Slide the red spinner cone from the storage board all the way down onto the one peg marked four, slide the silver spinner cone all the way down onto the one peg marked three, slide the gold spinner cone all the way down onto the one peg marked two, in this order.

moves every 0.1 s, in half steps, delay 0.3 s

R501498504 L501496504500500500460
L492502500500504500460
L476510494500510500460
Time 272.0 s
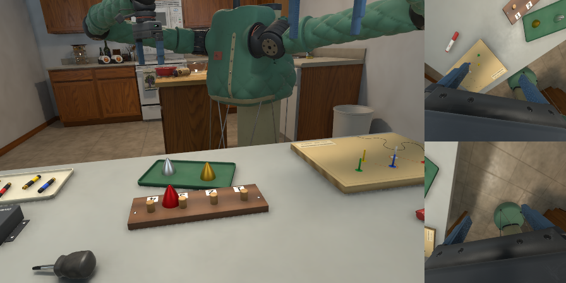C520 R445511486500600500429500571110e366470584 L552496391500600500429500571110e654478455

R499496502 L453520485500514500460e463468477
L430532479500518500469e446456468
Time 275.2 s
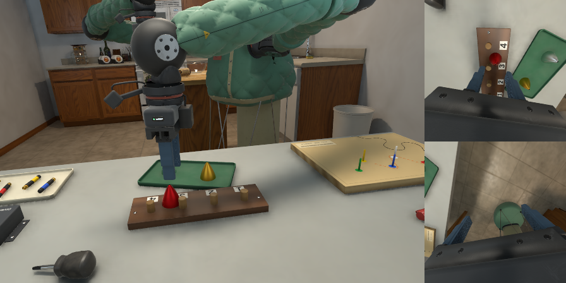C520 R445510486500600500429500571110e366470583 L477552363500600500505500600045e583468428

hold
L501498502
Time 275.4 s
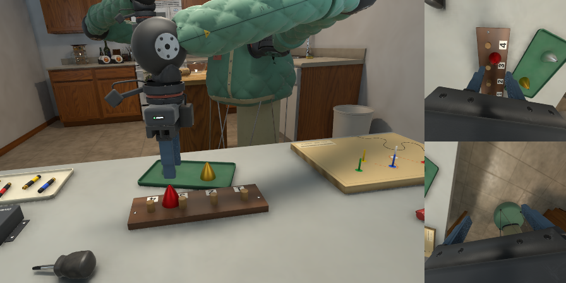C520 R445510486500600500429500571110e366470583 L477552363500600500505500600045e583467428

L496508501
L492520502
L490538501502500499500
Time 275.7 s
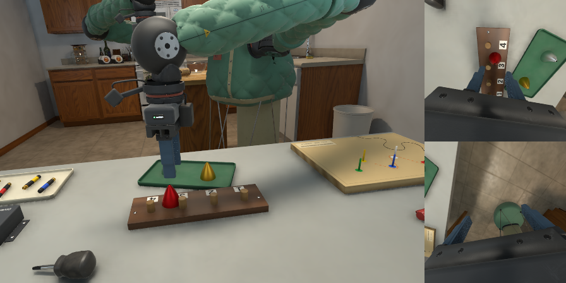C520 R445510486500600500429500571110e366470583 L477552363500600500505500600045e583467428

L490550501e459530492
L494554502e463530493
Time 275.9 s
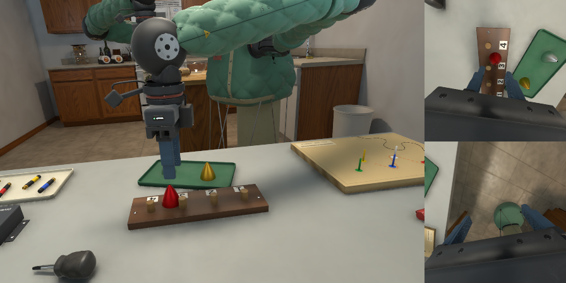C520 R445510486500600500429500571110e366470584 L476553363500600500505500600045e583468428

L499548502e472530495
L501534504e476532494
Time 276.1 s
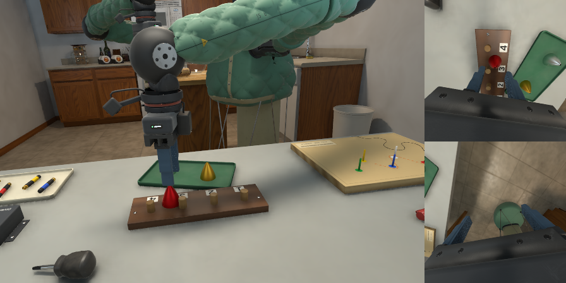C520 R445510486500600500429500571110e366470583 L475557363500600500505500600045e581470428

L501520504e480530495
L501510504e483526496
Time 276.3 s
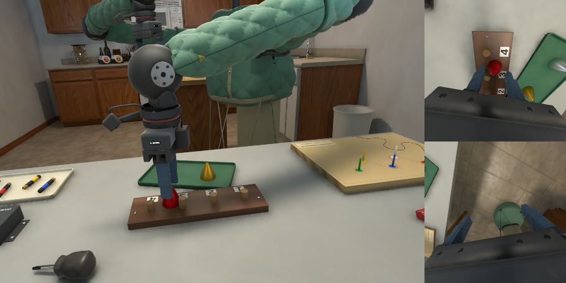C520 R445511486500600500429500571110e366470583 L474563363500600501505499600045e579472427

hold
hold
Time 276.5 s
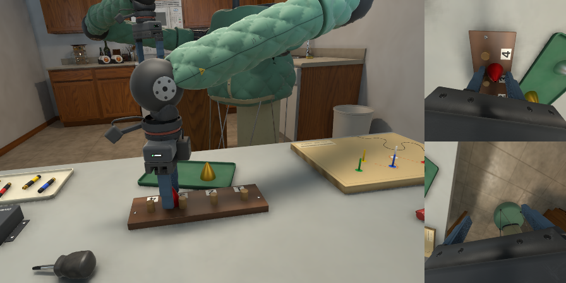C520 R445510486500600500429500571110e366470583 L474568363500600501505499600045e578474427

hold
L501498502500500500497
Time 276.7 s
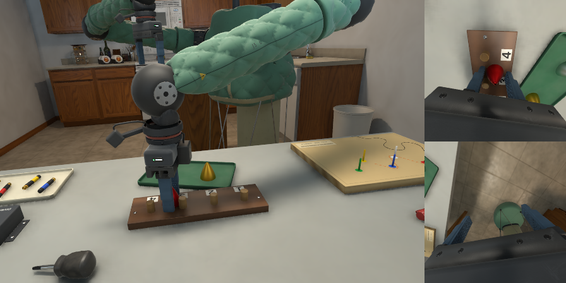C520 R445510486500600500429500571110e366470583 L475569363500600500505500600045e579476427

hold
L501496502500500500496
hold
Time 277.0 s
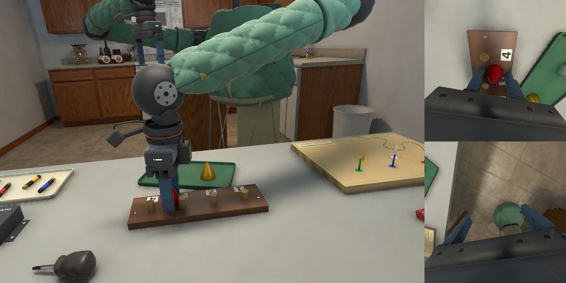C520 R445510486500600500429500571110e366470583 L475569363500600500505500600045e579476426

L501496504500500500497
hold
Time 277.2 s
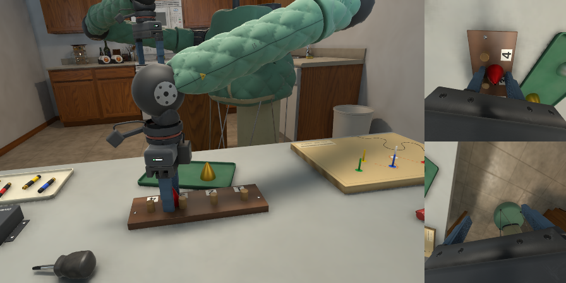C520 R445510486500600500429500571110e366470583 L474569363500600500505500600042e579476426

L501496504500500500497
hold
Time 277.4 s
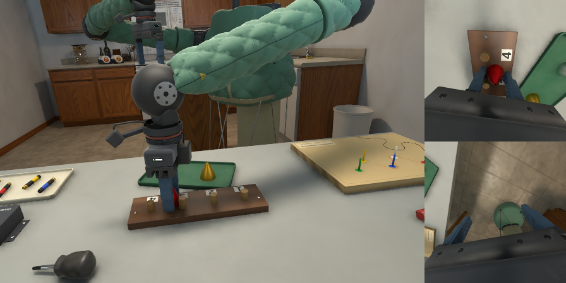C520 R445511486500600500429500571110e366470583 L474569363500600500505500600041e579476426

hold
L501496504500500500496
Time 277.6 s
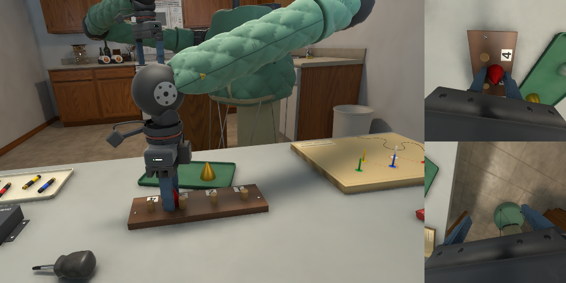C520 R445511486500600500429500571110e366470583 L474569363500600500505500600038e579476427

L501494502500500500509
hold
L499492504
L499492504
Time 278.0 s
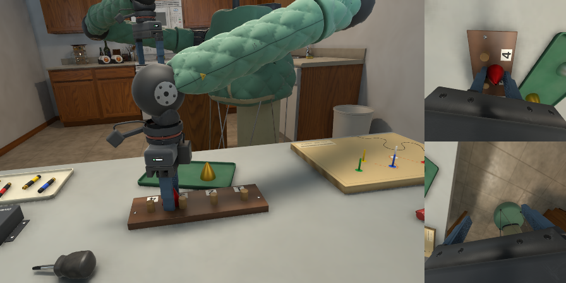C520 R445510486500600500429500571110e366470583 L475569363500600500505500600037e579476427

L501490502
L501490502
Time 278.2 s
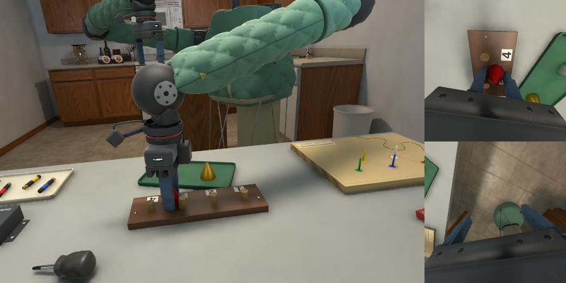C520 R445510486500600500429500571110e366470583 L475569363500600500505500600037e579476426

L501488502
hold
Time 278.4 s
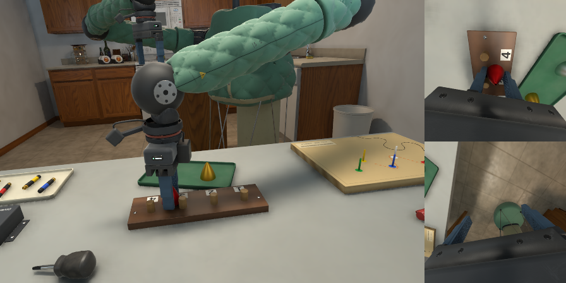C520 R445510486500600500429500571110e366470583 L474568363500600500505500600037e579476427

hold
hold
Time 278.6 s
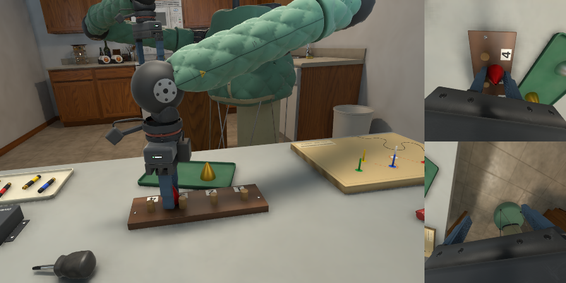C520 R445510486500600500429500571110e366470583 L474568363500600500505500600037e579475427

L501480504
L498464501
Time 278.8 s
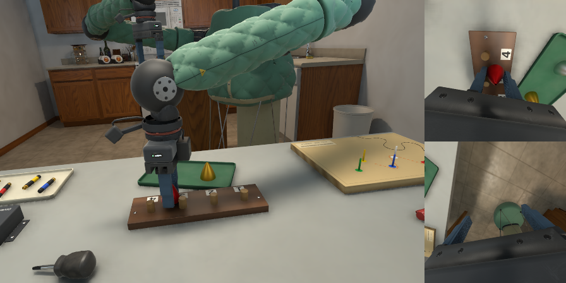C520 R445510486500600500429500571110e366470583 L474567363500600500505500600037e579475427

L481462489
L461470477e429502498
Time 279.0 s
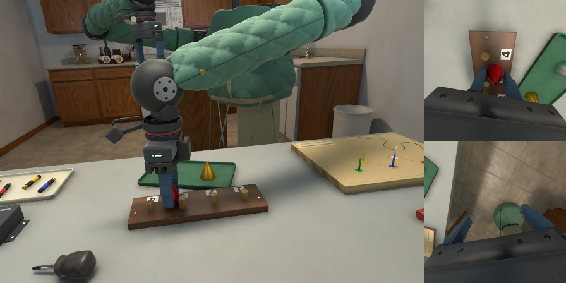C520 R445510486500600500429500571110e366470583 L474567363500600500505500600037e579475427

L457482476
L464492480
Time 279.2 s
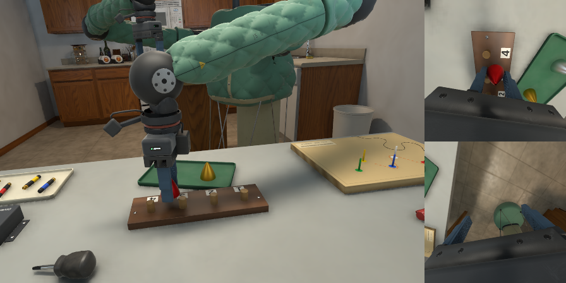C520 R445510486500600500429500571110e366470583 L474563362500600500505500600037e580474427

L481496490
hold
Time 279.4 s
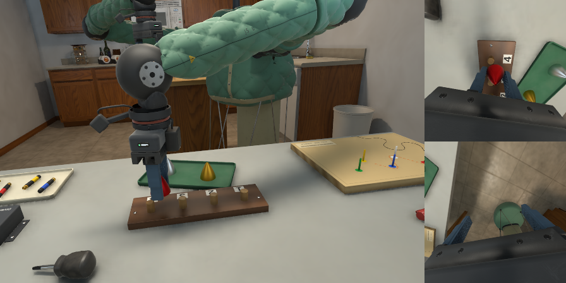C520 R445510486500600500429500571110e366470584 L469561359500600501505499600037e575474427

L503494503
hold
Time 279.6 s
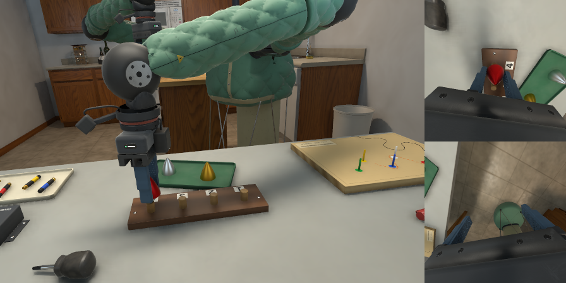C520 R445511486500600500429500571110e366470583 L466561357500600501505499600037e569474427

hold
hold
